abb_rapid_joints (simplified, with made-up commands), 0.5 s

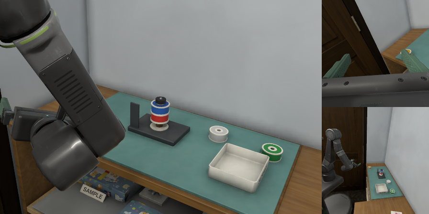R joints 75 31 121 98 81 47, 354 -216 992, 99 7 -8, 4 -94 -33, 110. Torso joints 407. Base. Camera -306 -172 1311, 80 -40 -44, -42 -91 5
MoveAbsJ [74.6,31.2,121.1,97.8,80.8,46.8], v10, fine, tool0;
g_MoveTo 110.0;
Set_torso [407.1];
Set_base [0.0,0.0,0.0];

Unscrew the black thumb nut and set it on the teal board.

MoveAbsJ [74.5,31.0,121.3,97.9,80.7,46.6], v150, fine, tool0;
Set_base [15.6,-49.8,0.0];
